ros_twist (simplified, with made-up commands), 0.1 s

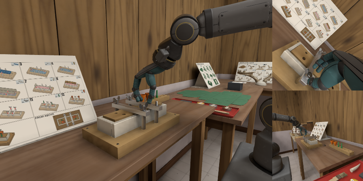R 381 245 127, 2 2 -100, 100 0 2, 24, tips 13 21 105, 20 58 106, 6 58 105. Base. Camera 90 598 238, 66 -72 -18, -74 -67 -1

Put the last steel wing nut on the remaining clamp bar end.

twist: {linear: {x: 0.066, y: -0.074, z: 0.098}, angular: {x: 0.05, y: 0.05, z: -0.08}}
gripper: {position: 0.025}
thumb: {thumb_x: 0.000, thumb_y: 0.000, thumb_z: 0.000}
index: {index_x: 0.000, index_y: 0.000, index_z: 0.000}
middle: {middle_x: 0.000, middle_y: 0.000, middle_z: 0.000}
cmd_vel: {linear: {x: 0.000, y: 0.000}, angular: {z: 0.00}}
